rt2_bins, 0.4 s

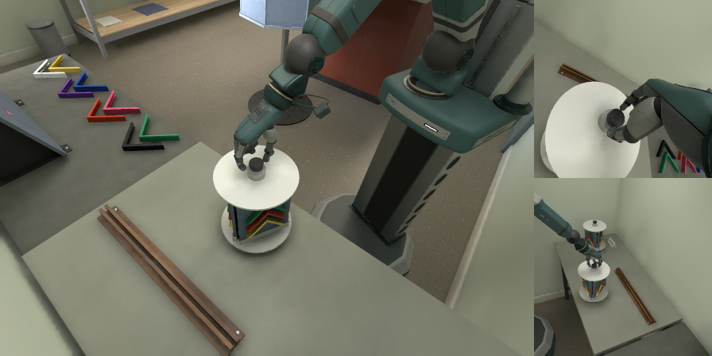R 627 -4 265, 0 0 -100, 100 -3 0, 26, tips 15 18 125, 16 75 125, 7 43 74. Base. Camera 837 381 706, -35 -56 -75, -86 51 3

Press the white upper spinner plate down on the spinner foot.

0 129 93 123 129 138 112 181 128 128 128 128 128 128 128 128 128 128 128 128
